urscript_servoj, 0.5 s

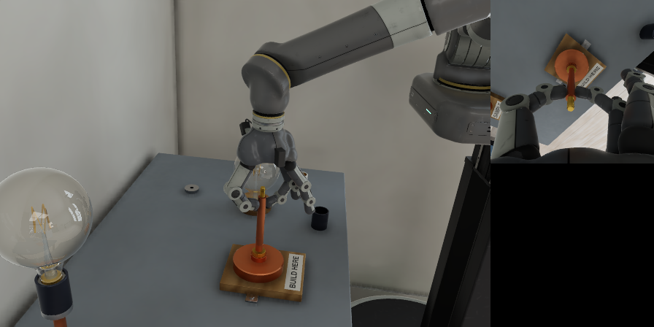R joints -77 66 -66 106 50 72 116, 523 265 171, 0 -1 -100, -90 -44 0, 11, tips 0 -20 158, 30 95 176, 0 14 160, -30 94 177. Torso joints 871. Base. Camera 542 1070 656, 2 -90 -44, -100 -4 4
servoj([-1.3439, 1.1448, -1.1445, 1.8448, 0.8714, 1.2619, 2.0237])
rq_move(237)
set_thumb([0.000, -0.020, 0.158])
set_index([0.030, 0.095, 0.176])
set_middle([0.000, 0.014, 0.160])
set_ring([-0.030, 0.094, 0.177])
set_torso([0.871])
set_base([0.000, 0.000, 0.0000])

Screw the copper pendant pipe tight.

servoj([-1.3452, 1.1449, -1.1469, 1.8514, 0.8827, 1.2651, 2.0464])
rq_move(208)
set_thumb([0.000, -0.028, 0.158])
set_index([0.030, 0.111, 0.167])
set_middle([0.000, 0.023, 0.159])
set_ring([-0.030, 0.113, 0.167])
set_base([0.000, 0.000, 0.0006])
